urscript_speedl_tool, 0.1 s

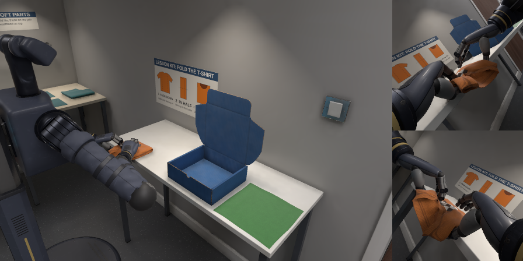R -322 699 1157, 4 72 69, 3 -69 72, 73, tips 15 -4 125, 21 83 125, 4 85 125, -12 85 122, -27 83 111. L -390 712 1203, 69 72 4, -72 69 -4, 6, tips 14 -37 124, 16 -59 126, 4 -57 126, -13 -52 122, -27 -51 109. Base. Camera 1549, 1 44 90, 100 -1 0

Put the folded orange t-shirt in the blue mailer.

speedl(in_tool([-0.002, -0.015, -0.004, 0.00, 0.00, 0.00]), a=5) # right
rq_move(84) # right
set_thumb([0.004, 0.081, 0.005]) # right
set_index([0.000, -0.016, 0.000]) # right
set_middle([0.000, 0.017, -0.005]) # right
set_ring([0.000, 0.000, 0.000]) # right
set_little([0.000, 0.000, 0.000]) # right
speedl(in_tool([0.000, 0.000, 0.000, 0.00, 0.00, 0.00]), a=5) # left
rq_move(255) # left
set_thumb([0.000, 0.000, 0.000]) # left
set_index([0.000, 0.000, 0.000]) # left
set_middle([0.000, 0.000, 0.000]) # left
set_ring([0.000, 0.000, 0.000]) # left
set_little([0.000, 0.000, 0.000]) # left
set_base([0.000, 0.000, 0.00])
